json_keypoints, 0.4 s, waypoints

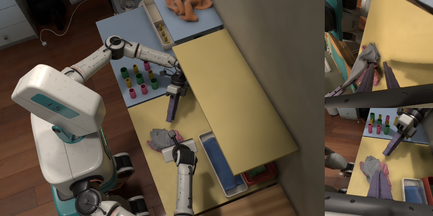R 397 -48 149, 2 61 -79, 100 -3 0, 3. L 436 104 55, -46 -54 -70, 52 48 -71, 28. Base. Camera 267 -600 1515, 9 46 -88, 93 -35 -9
{"right": {"points": [394.7, -121.2, 243.6, 385.7, -47.3, 148.8, 408.3, -48.1, 148.7]}, "left": {"points": [491.3, 168.3, 139.5, 448.3, 115.0, 38.0, 423.3, 92.3, 71.8]}, "base": [0.0, 0.0, 0.000]}

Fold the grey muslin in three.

{"right": {"points": [397.8, -116.0, 263.4, 390.0, -42.1, 168.6, 409.9, -42.8, 168.6]}, "left": {"points": [491.3, 168.3, 139.8, 448.5, 115.1, 38.3, 423.5, 92.4, 71.9]}, "base": [0.2, 0.0, 0.000]}
